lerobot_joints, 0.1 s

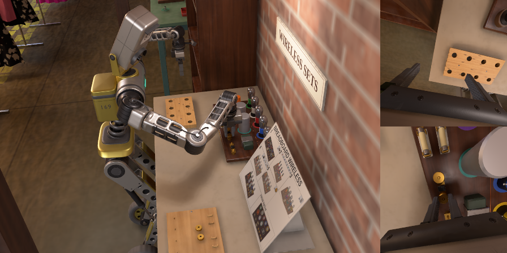R joints 65 27 -66 90 -110 97 144, 478 -101 63, 0 8 -100, 100 3 1, 22. L joints 107 93 -90 128 -80 103 -143, 290 370 192, 0 0 -100, 0 -100 0, 110. Torso joints 375. Base. Camera 242 -1636 1216, 3 82 -58, 99 -9 -7
{"right_j1.pos": 65.4, "right_j2.pos": 27.4, "right_j3.pos": -66.1, "right_j4.pos": 89.8, "right_j5.pos": -109.6, "right_j6.pos": 96.9, "right_j7.pos": 144.5, "right_grip.pos": 20, "left_j1.pos": 107.0, "left_j2.pos": 93.1, "left_j3.pos": -90.4, "left_j4.pos": 128.5, "left_j5.pos": -80.2, "left_j6.pos": 103.5, "left_j7.pos": -143.4, "left_grip.pos": 100, "t1.pos": 375.0, "forward.pos": 0.0, "left.pos": 0.0, "turn_left.pos": 0.0}

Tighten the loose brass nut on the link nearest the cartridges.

{"right_j1.pos": 65.2, "right_j2.pos": 27.5, "right_j3.pos": -66.0, "right_j4.pos": 89.8, "right_j5.pos": -109.4, "right_j6.pos": 97.0, "right_j7.pos": 145.1, "right_grip.pos": 16, "left_j1.pos": 107.1, "left_j2.pos": 93.1, "left_j3.pos": -90.4, "left_j4.pos": 128.5, "left_j5.pos": -80.2, "left_j6.pos": 103.5, "left_j7.pos": -143.3, "left_grip.pos": 100, "t1.pos": 374.9, "forward.pos": -0.1, "left.pos": 0.1, "turn_left.pos": 0.0}
